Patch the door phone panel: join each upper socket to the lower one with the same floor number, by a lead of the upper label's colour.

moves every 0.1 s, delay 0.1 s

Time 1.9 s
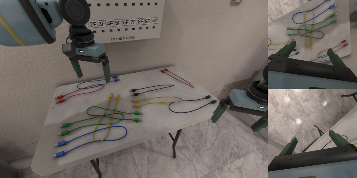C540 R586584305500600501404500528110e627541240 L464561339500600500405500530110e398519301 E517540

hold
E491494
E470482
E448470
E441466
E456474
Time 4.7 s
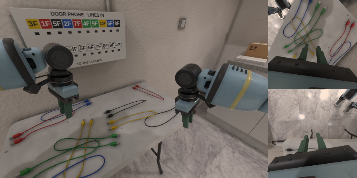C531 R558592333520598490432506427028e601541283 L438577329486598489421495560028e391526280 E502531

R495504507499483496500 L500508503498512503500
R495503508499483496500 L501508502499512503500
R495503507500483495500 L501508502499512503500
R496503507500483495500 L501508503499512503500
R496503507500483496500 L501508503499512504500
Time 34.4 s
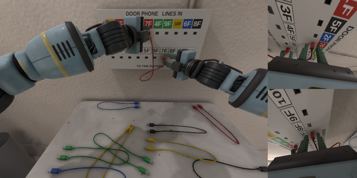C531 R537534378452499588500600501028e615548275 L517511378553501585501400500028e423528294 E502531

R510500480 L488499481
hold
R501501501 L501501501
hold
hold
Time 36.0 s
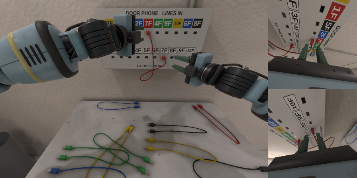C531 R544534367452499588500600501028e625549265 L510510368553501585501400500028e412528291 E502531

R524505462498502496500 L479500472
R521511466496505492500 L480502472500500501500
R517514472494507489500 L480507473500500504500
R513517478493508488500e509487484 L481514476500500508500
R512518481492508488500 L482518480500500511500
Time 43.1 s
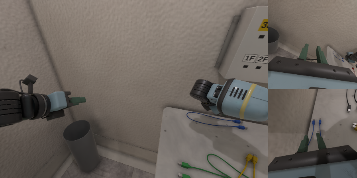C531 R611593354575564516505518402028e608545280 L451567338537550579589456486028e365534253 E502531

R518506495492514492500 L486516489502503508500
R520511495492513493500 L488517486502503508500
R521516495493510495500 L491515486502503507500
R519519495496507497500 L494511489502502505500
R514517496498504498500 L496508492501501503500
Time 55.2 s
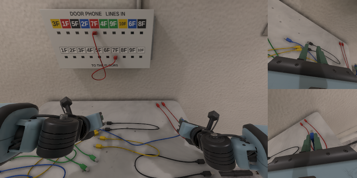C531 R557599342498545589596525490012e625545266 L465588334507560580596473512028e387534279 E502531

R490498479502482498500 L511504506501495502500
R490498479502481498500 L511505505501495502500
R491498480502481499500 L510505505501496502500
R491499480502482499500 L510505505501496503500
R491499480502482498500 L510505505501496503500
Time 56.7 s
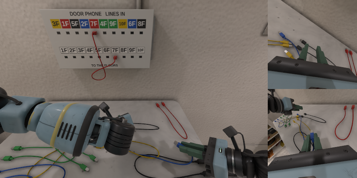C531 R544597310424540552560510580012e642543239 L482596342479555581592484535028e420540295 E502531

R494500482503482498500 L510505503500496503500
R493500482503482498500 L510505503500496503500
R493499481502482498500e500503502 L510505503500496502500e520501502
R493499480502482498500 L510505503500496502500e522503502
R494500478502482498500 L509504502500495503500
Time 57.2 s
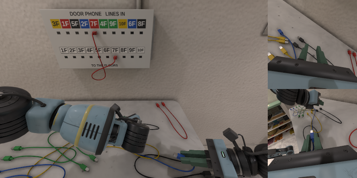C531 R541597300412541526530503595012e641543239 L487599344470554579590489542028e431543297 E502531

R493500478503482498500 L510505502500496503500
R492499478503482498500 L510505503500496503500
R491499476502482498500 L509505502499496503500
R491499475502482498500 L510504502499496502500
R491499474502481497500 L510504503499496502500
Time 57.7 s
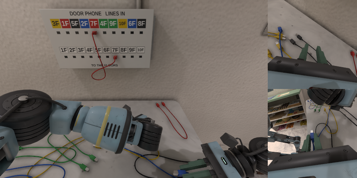C531 R537596288410544497496498600012e640543242 L492601345460552576587494549028e442546297 E502531

R492499475502482497500e493491514 L509504502499496503500
R493499478502485498500e493493512 L508504501499497503500
R494499483502489499500e495495509 L506503501500498502500
R496500487501492499500 L504502501500498501500
R497500492501495499500 L503501501
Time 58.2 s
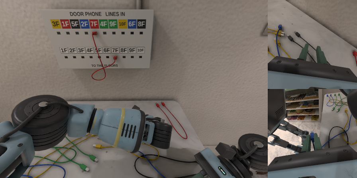C531 R533596275416548474467494594012e637540249 L497604347453551572583498555028e451549296 E502531

hold
R500500499500499500500
hold
hold
L498501500499504501500
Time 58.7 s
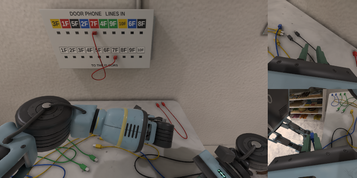C531 R532596273418549470462494592012e636539250 L498604347452551572583499556028e452549296 E502531

L496502501499509501500
R500499500 L493502502499513501500
L492502502499516502500
L491502501499518502500
R500500500501500500500 L490502501499518502500
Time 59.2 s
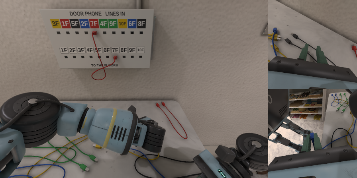C531 R532596273418549470462494592012e636539250 L495605347465551578592502540028e443546297 E502531

R500499500 L490502501499518502500
L490503501499518502500e469487497
L488502501500517502500
R501500500500500501500 L488501501500517502500
L487502501500518502500
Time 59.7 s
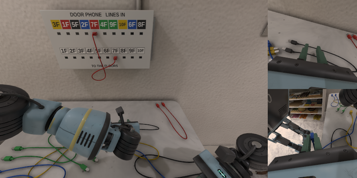C531 R532596274418549470462493592012e636539250 L490607348491551585600506507028e426541296 E502531

L487501501501518501500
L486502500501518501500
R500499500501500500500 L485501500501518501500
L485501500500518501500e461500484
L484500501501517500500e461505482
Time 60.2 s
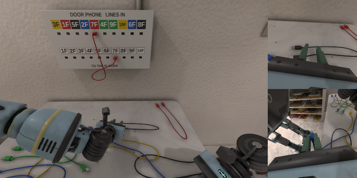C531 R532596273418549470462492592012e636540249 L483607348516551585597508476028e407538291 E502531

L483500501501517500500e463506480
L483500501501518500500e466504479
L483500500501518500500e471501480
L482501499501518499500e474503480
L483498500501518499500e477503481
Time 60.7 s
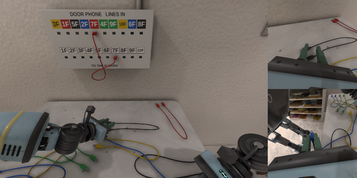C531 R532596273418549471462492592012e637540249 L474607348543550575584509446028e388540280 E502531

L483500500500518500500
R500501499500501500500 L484500500500518500500
L484498500500518499500
L483499499500518499500
R500501500 L483499500500518500500
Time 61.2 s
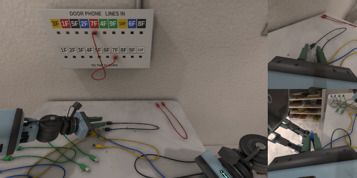C531 R532595273417549472463491593012e637540249 L464606348568548555558509419028e377542271 E502531

L484499500499518500500
R500501500 L485498499499518500500
L485498499499518500500
R499501500 L485497500499518500500
Re500505499 L485497500499518500500
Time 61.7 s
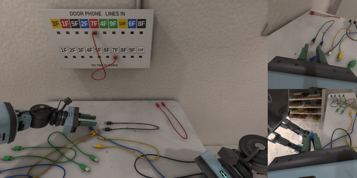C531 R532596273417549471463492593012e637540249 L455606348583549529528508404028e376548269 E502531

R499500500 L486497499498518501500
R499500500 L486497499498518501500
R499500500500500499500 L486498499499518501500
R499500500 L486497499499518501500
R499500500 L486496499499517502500
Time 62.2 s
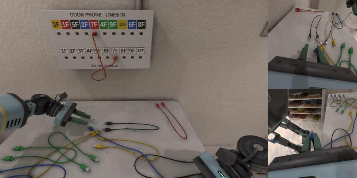C531 R532597273418549471463492593012e637541249 L447605348587550501498506400028e384551278 E502531

L488497499499515502500
L491498499499512501500
L495499499499508501500
L497499499499505501500
L498499500
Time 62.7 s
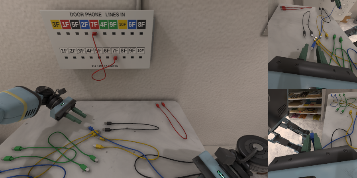C531 R531597273418550471463492592012e636541249 L440603348582551476470504405028e397554286 E502531

R499500500
L500500500
hold
L500500500500499500500
L502500500499496500500
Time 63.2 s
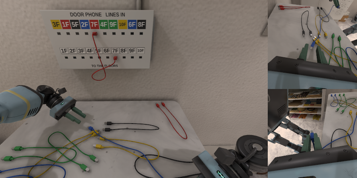C531 R531597273418550471463492592012e636541250 L440603348582552474468503405028e399554287 E502531

L505500499497491500500
L506500498495487499500
R500500500499500499500 L507500498494484499500
R499500500 L508500499493482499500
L508501499493482499500
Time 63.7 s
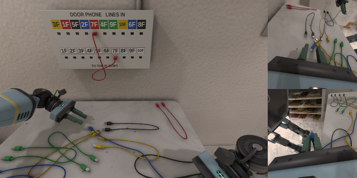C531 R531597273418550471463492593012e636541250 L443603347586550486486497401028e389552281 E502531

L508501498494482498500e479493484
L508500498495483498500
R500500500500501500500 L508500498495482498500
L508500499495482498500
L507501499495482498500
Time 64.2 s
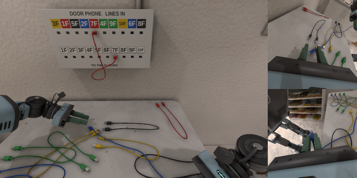C531 R531596273418550471463493593012e636541250 L447603346587547511520485403028e378548271 E502531

R499500500499500499500 L507500499496482498500
L507500499496482498500
L507500499496482497500
L507500499496482498500
R500499500 L507500500497482498500
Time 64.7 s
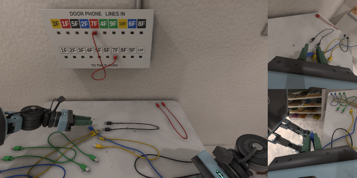C531 R531596273419550471463494593012e636540250 L451603345582546533547477415028e371546264 E502531

R501499500 L507500500497482498500
R501499501499501500500 L506500500496482499500
R501499501 L507498500497482499500
L507499500497482500500
R501499500500500501500 L505499500497481500500e509485509
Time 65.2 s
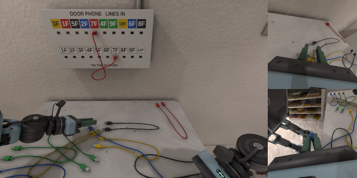C531 R531596273418550471464495593012e636540250 L455603345566547558574470440028e371540264 E502531

R502499500 L505498501497481500500e510491510
L504499501496482501500e509496510
R501499501500499500500 L504499501496482502500e510502512
R501499501 L503499501497482502500e509507511
R501500500 L503499500497482502500
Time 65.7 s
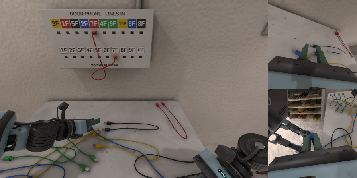C531 R532595273418549471464495593012e636541249 L458602345545552573589468468028e376536269 E502531

R501500500 L503499499497481502500
R501499500500500501500 L503499498498481502500
L502499497499482503500
L502499497499482503500
R500500500500499500500 L502499497499482503500
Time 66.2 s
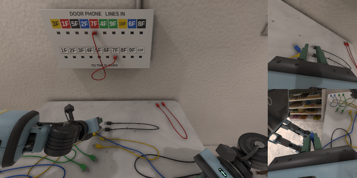C531 R532595274418549471464494593012e637541249 L459602344512557581596472505028e386536278 E502531

L501501497499481504500
L500501496499481505500
R499500500 L500500495499482505500
R499500499501499500500 L500500494499482505500
R499501499 L500501493499482506500
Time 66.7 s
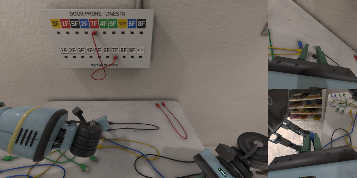C531 R532595274418549470463494593012e636541249 L460601342480558579590479538028e401537288 E502531

R499501500 L500501493499483507500e532498512
L500501493498483507500e534500511
R499500500 L499501493498482507500e530504509
R499500499 L499502492497483506500e529502507
R499500500 L499501494498486506500e528495505
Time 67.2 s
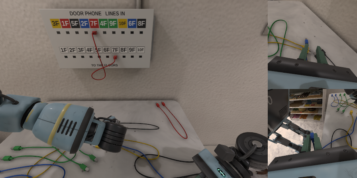C531 R531595273418549470462494592012e636541250 L460602338448555565574491567028e418538294 E502531

R499501500500499499500 L499501495498489505500e523492503
L500500497499493503500e516491501
R499500500 L499500498499496502500
hold
Le502497500
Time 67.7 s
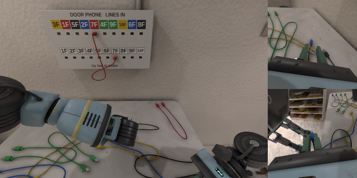C531 R531596274419550469461494592012e635541251 L459603336433552553561498579028e429536296 E502531

hold
hold
hold
hold
L492504506500498500500
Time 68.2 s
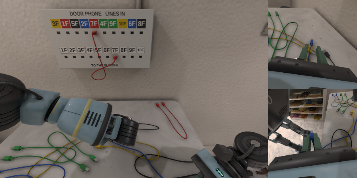C531 R531595273419550469461494592012e636541251 L459602336433552553561499579028e430535296 E502531

L484509512500497501500
L479517517500497502500
L478522517500498502500
L484522513
L491518507501499501500
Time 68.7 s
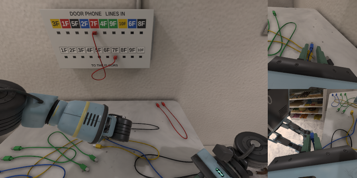C531 R531595273419550469461494592012e636541251 L451609343429551550558500582028e427539296 E502531

L496512502
L499508500
L499508500
hold
hold
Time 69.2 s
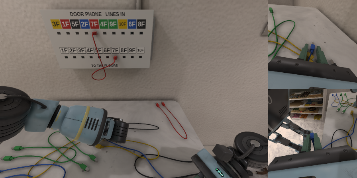C531 R531595274419550469461494592012e636541251 L448614345428549549557500582029e427543297 E502531

L500504501499500499472
L500503501
L500502501
hold
hold
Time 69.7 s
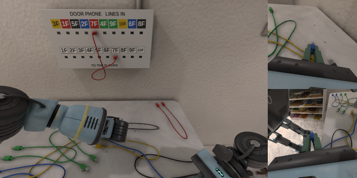C531 R531595273419550469461494592012e636541251 L448614345429551549557501582012e427543296 E502531

hold
hold
R491497511497503501500 L505492496501502499500
R482493523494506502500 L511484491502504497500
R475489532491509503500 L521487483503507493500e496485498
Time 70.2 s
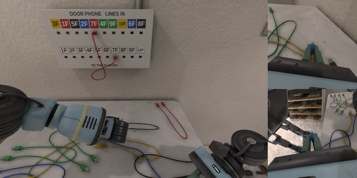C531 R528594276418548470464496593012e635541252 L450611343431551551558499581012e426542296 E502531

R471486538489511504500 L529497475503509490500
R471484540487512504500 L531503475504510488500
R474484539487512505500 L527507479505510488500
R478483536487513505500e484502517 L520505485505511488500
R482483533487512505500e486500514 L514504490504511488500
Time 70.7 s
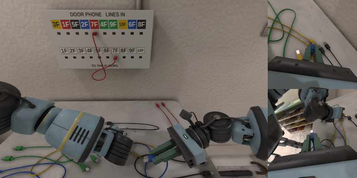C531 R514587297409536478483516597012e624543266 L464610332451557566570480569012e425539296 E502531

R486481531487512505500 L510502494504511487500
R490481528486512505500 L507499497504511487500
R494481525486511506500 L504496499505511487500
R497480521487511506500 L501493502506510488500
R502479518487511506500 L500490504506510488500e471494489
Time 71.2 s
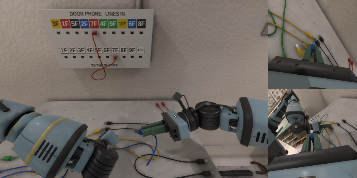C531 R508576312403522491501540591012e619543271 L468608329480558579574457551012e414537293 E502531

R506478515487510507500 L499489505505510488500e469495487
R509479513487510507500 L498489506505510487500e469497485
R512479511487511507500 L497489506505509487500
R514476508487510508500 L498486507504509487500
R516477507487510509500 L498488507504509487500e463511478
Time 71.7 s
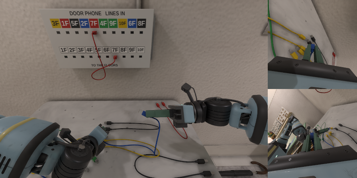C531 R511565319401511505511560579012e623543267 L467603332505553585570437535012e397535286 E502531

R516477507488510509500 L497488509504509486500e465517476
R515476508488511508500 L497488511504508485500e470514477
R513475509488511508500 L498488512504507485500
R511473509489511509500 L499486513504507485500
R509475510489512509500 L499488514504506485500
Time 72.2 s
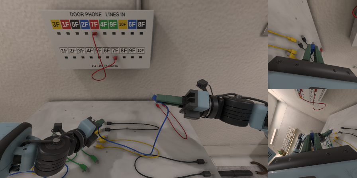C531 R520551324403497526513580558012e630543259 L467596338533540585552417519012e381542274 E502531

R507474511489512508500 L499487516504505484500
R504473512489512508500 L500487518504503484500
R501472513490513508500 L501487520505501484500
R498473514490514507500 L502488522505500485500
R496473514489514506500 L503487524506499485500
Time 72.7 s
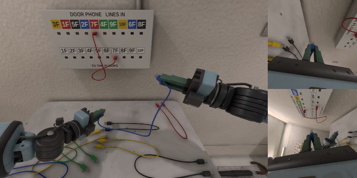C531 R522536330413491549511592537012e632546257 L467589348548521585526404509012e375550269 E502531

R493473515490514505500e486511518 L504485527506498484500
R490472516490514505500e480508523 L504482530506498485500e510514510
R489472518490514506500 L504475532505499489500
R489473519490515506500 L504466531503499493500
R487474521490515506500 L504460524
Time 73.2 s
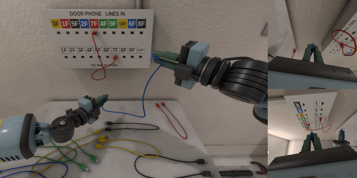C531 R518520339430495571508598516012e623550267 L469578364549501587502400500012e380557273 E502531

R485474524491515506500 L503455515
R482477532493513505500 L501452509500500500500e501466503
R480483540495510504500 L501452505e502465502
R479491545497506503500 L502452506e502465500
R480498546499502501500 L502453507e504467501
